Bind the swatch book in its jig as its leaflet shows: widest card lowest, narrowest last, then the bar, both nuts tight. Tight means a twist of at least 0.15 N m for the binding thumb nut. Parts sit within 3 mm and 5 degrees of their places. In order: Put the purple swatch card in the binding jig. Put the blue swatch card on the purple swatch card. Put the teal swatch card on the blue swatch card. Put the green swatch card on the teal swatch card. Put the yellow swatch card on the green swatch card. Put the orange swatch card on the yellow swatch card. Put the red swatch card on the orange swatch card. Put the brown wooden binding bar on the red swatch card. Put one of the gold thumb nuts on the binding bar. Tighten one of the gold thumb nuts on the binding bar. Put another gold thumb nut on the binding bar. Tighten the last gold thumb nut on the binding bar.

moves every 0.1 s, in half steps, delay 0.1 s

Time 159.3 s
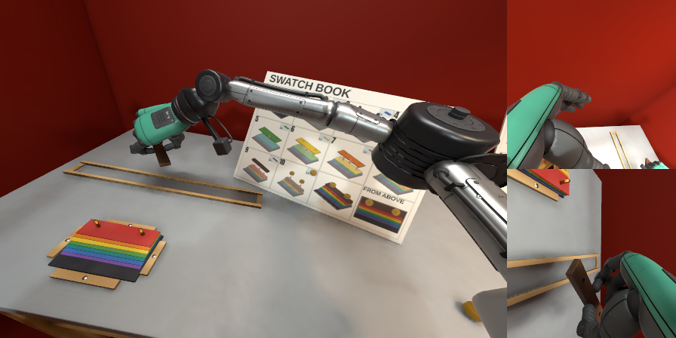C535 R448555336463578550421502438009t518530606i518563608m506545563r490543557l478542551e562520302 L416480215521537591598489482096t515512623i521394624m504394625r487393622l472396602e409536135 E480514

R495502398498432500500
R495504396500434500500
R493514398500440500500
R493520408498446500500e476522505
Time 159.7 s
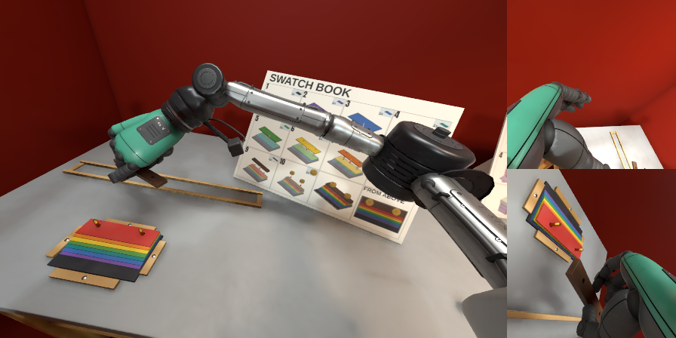C535 R448555313444578527459502409009t518530606i518563608m506545563r490543556l478542551e562527303 L416480215521537591598489482096t515512623i521394624m504394625r487393622l472396602e409535135 E480514

R494526422498456498500e478516503
R495526438500468498500e482516503
R496522458498484500500t499504498e490514503
R499518476498494500500t499502499i500497499
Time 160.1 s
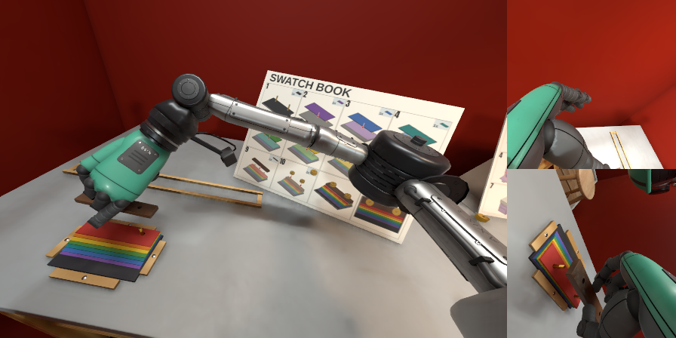C535 R448560296438578509489503401009t518530606i518563608m506545563r490543556l478542551e558531303 L416480215521537591598489482096t515512623i521394624m504394625r487393622l472396602e409535134 E480514

Rt499501499m500499501r500500501l501499501
R500502498m500499502r500499502l501499502
R500500500m500499503
Rr500499502l500499502
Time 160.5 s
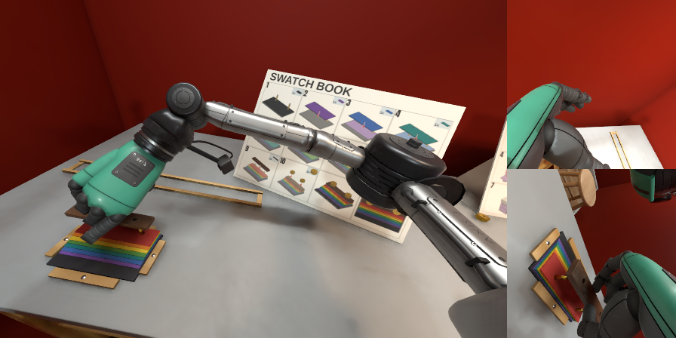C535 R448562293438578507492502400009t517530606i518563608m506544564r490543557l478541552e558531303 L416479215521537591598489482096t515512623i521394624m504394625r487393622l472396602e409535134 E480514

hold
hold
R500502500500502500500
R502506500
R502510500500502498500
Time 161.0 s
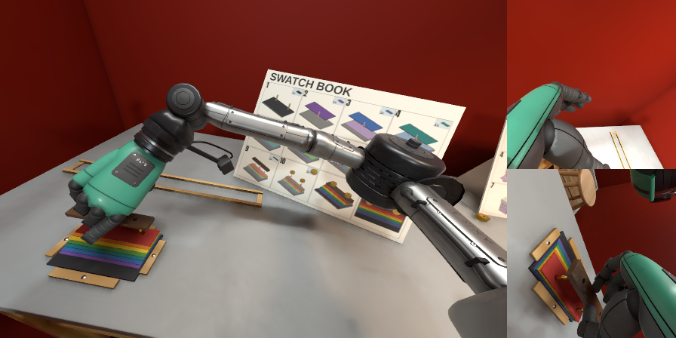C535 R448562293438578507491502400008t517530606i518563608m506544566r490542559l478540554e558532303 L416479215521537591598489482096t515512623i521394624m504394625r487393622l472396602e409535134 E480514

R502510500500502498500
R500510500500502500500
R500508500
R500506500
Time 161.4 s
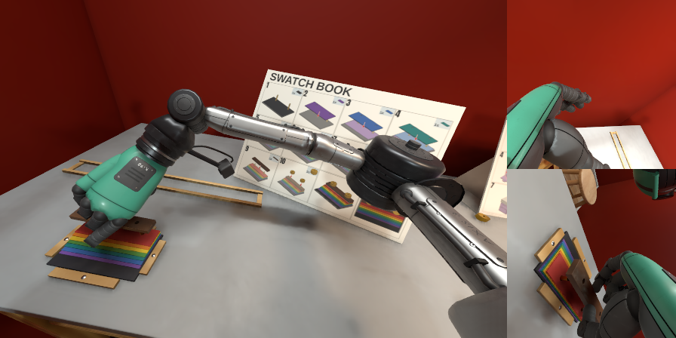C535 R448564293439579508490502401008t517530606i518563608m506544566r490542559l478540554e559532303 L416479215521537591598489482096t515512623i521394624m504394625r487393622l472396602e409535134 E480514

R500504500
R502502500
R502502500
R500502502
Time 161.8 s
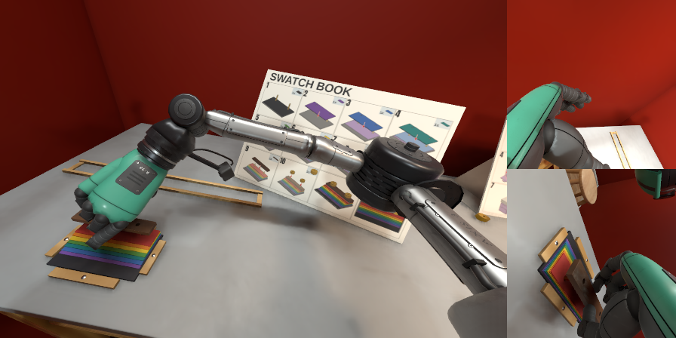C535 R448565293439579508490502401008t517530606i518563608m506544566r490542559l478540554e559533303 L416479215521537591598489482096t515512623i521394624m504394625r487393622l472396602e409535134 E480514

R498502500
hold
R498502496
R500502498
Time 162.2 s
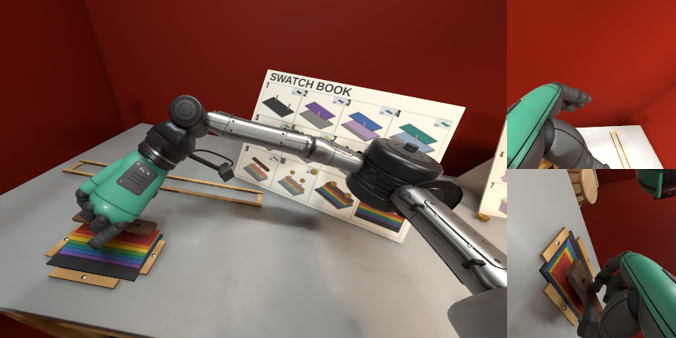C535 R448566293439579508490502401008t517530606i518563608m506544566r490542559l478540554e559533303 L416479215521537591598489482096t515512623i521394624m504394625r487393622l472396602e409535134 E480514

R502500498
R502500500
R500502502
R500502502
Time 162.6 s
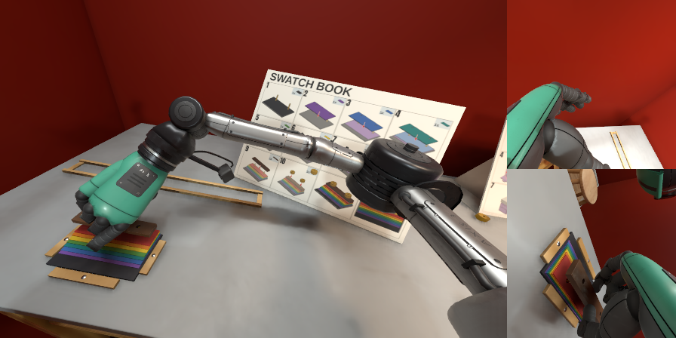C535 R448566293439579508490502401008t517530606i518563608m506544566r490542559l478540554e559534303 L416479215521537591598489482096t515512623i521394624m504394625r487393622l472396602e409535134 E480514

hold
hold
R502500498
R502502498
R502504500
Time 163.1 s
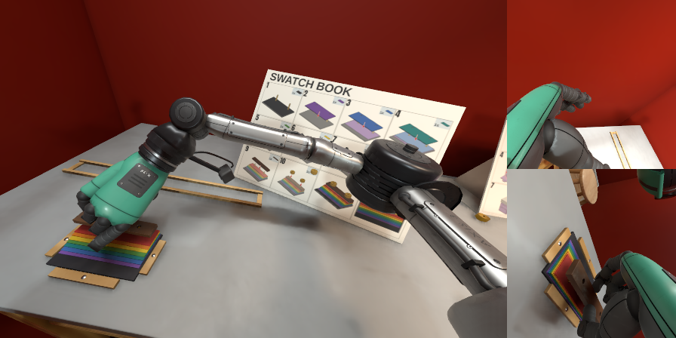C535 R448567293439579508490502401008t517530606i518563608m506544566r490542559l478540554e559534303 L416479215521537591598489482096t515512623i521394624m504394625r487393622l472396602e409535134 E480514

R500504502500500498500
hold
R498500500
R498502498
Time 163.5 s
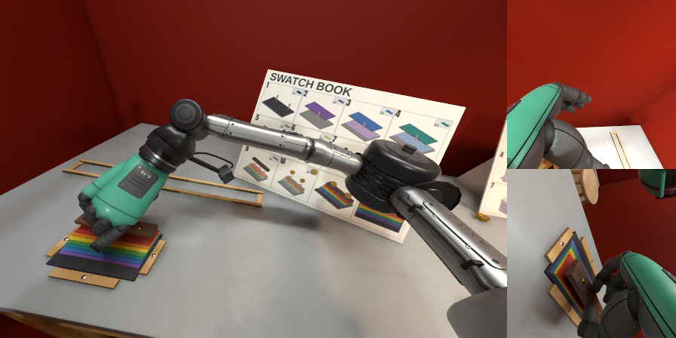C535 R448567293439579508490502401008t517530606i518563608m506544566r490542559l478540554e559534303 L416479215521537591598489482096t515512623i521394624m504394625r487393622l472396602e409535134 E480514

R498502496
R500504496
R502504498
R504504500
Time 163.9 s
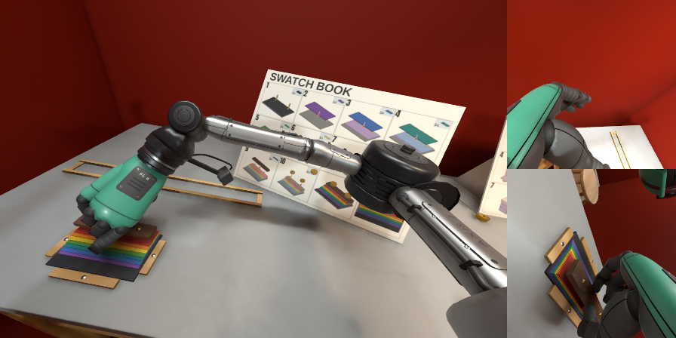C535 R448568293439579508490502401008t517530606i518563608m506544566r490542559l478540554e559534303 L416479215521537591598489482096t515512623i521394624m504394625r487393622l472396602e409535134 E480514

R502504502
R500504502
R498504500i500498499
Rt500501500i500499500
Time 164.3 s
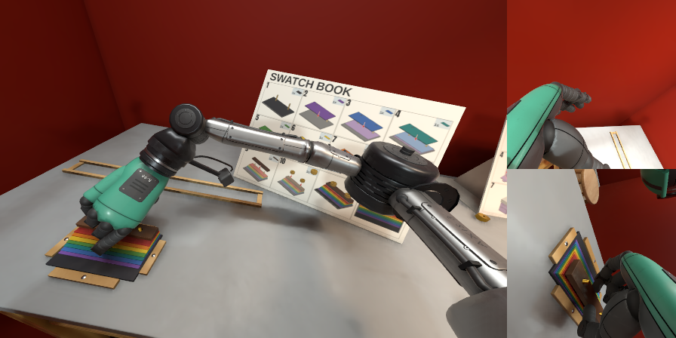C535 R448569293439579508490502401008t517530606i518563608m506544566r490542559l478540554e559535303 L416479215521537591598489482096t515512623i521394624m504394625r487393622l472396602e409535134 E480514

Rt500499500i500501500
Rt500498500i500501500
Rt500497501i500502500
Rt500497501i500503500
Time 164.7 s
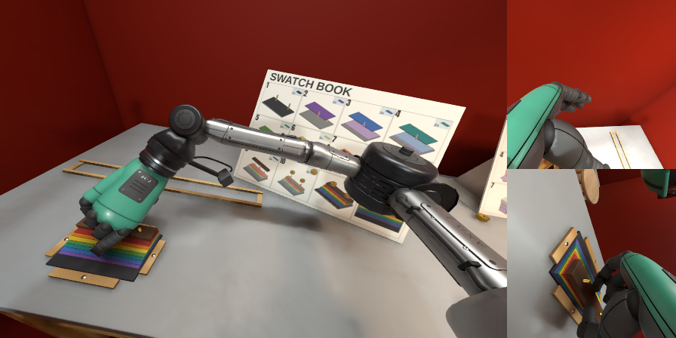C535 R448569293439579508490502401011t517529606i518564608m506544566r490542559l478540554e559535303 L416479215521537591598489482096t515512623i521394624m504394625r487393622l472396602e409535134 E480514

Rt499496500i499505500m500500501r500500501l500500501
Rt500497499m500500504r500498503l501499502
Rm500500506r500498503l501499504
Rm500500506r500498503l501499504
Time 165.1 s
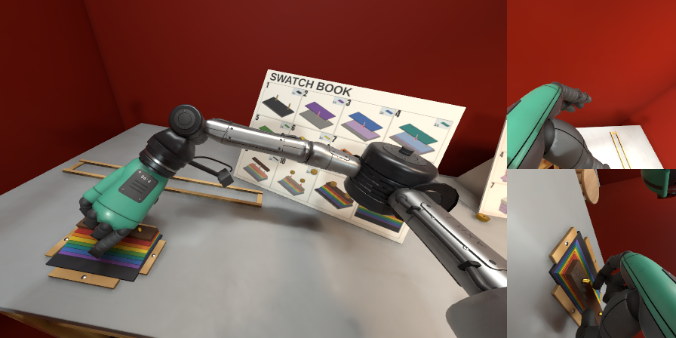C535 R448569293439579508490502401017t517524607i517569608m506544569r490540561l479540555e559535303 L416479215521537591598489482096t515512623i521394624m504394625r487393622l472396602e409535134 E480514

Rr500500502l500500503
R500496500r500500502l500500502
R500492500m500500501r500500502
R500478500e504484498
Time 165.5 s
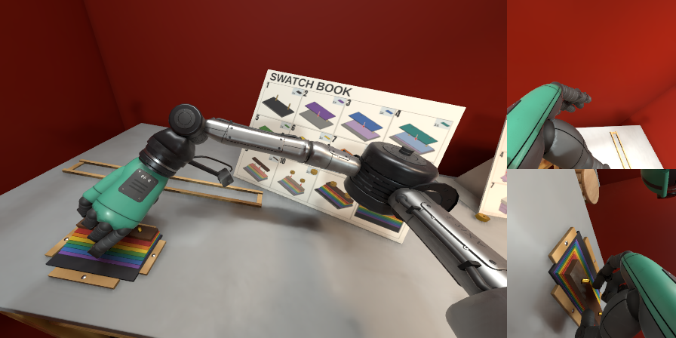C535 R448569293439579508490502401018t517524606i517570608m506544573r490540564l479539559e559535303 L416479215521537591598489482096t515512623i521394624m504394625r487393622l472396602e409535134 E480514

R506464500t500499500i500501499r500501501e504478498
R532446502500502496500r500501501e524472497
R564440507498506492500t500499500i500501500e546470494
R591446511495508486500e565470487
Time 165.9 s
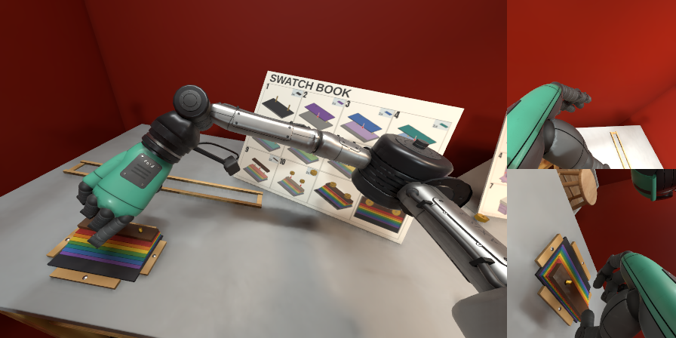C535 R453561294441580509489503401019t517523606i517570607m506544574r491540566l479539559e561531303 L416480215521537591598489482096t515512623i521394624m504394625r487393622l472396602e409535134 E480514

R605458513495508482500e571472480
R613472512495510478500e573480476
R615482514493510476500e573486472
R617490514493510476500e572490468
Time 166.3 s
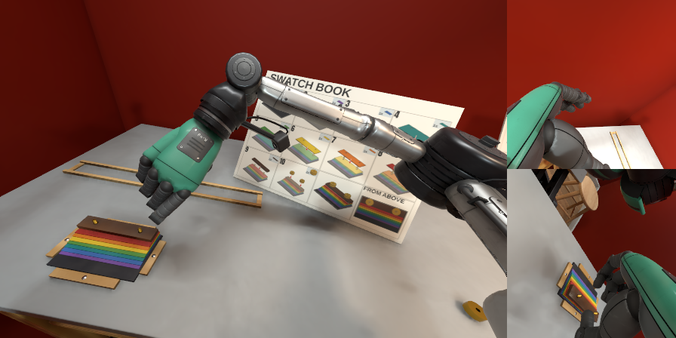C535 R475553298452587511482502402019t517523606i517571608m506544574r491540566l479539559e576526300 L416480215521537591598489482096t515512623i521394624m504394625r487393622l472396602e409535135 E480514

R615494514493510478500e568496466
R605500513493508480500e560500467
R591502509493506484500
R564506507
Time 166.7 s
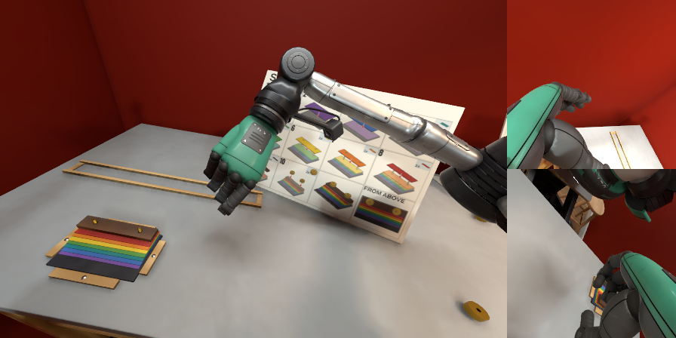C535 R498553302466593510476501403019t517523606i517571608m506544574r491540566l479539559e590525294 L416480215521537591598489482096t515512623i521394624m504394625r487393622l472396602e409535134 E480514

R540508504498502494500
R518506503
R506502500500500498500
R500500500
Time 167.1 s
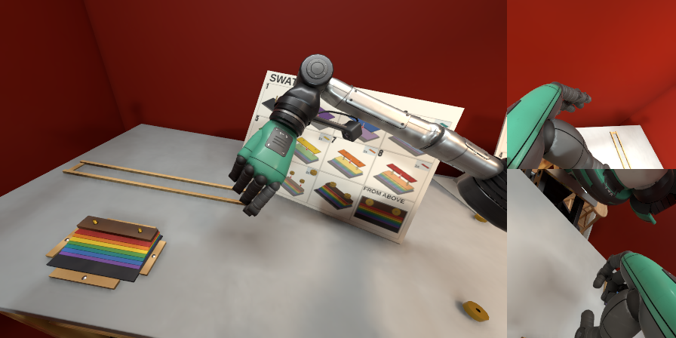C535 R505554303469595509474501403019t517523606i517571608m506544574r491540566l479539559e596526290 L416480215521537591598489482096t515512623i521394624m504394625r487393622l472396602e409535134 E480514

hold
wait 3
R498500500
hold
hold
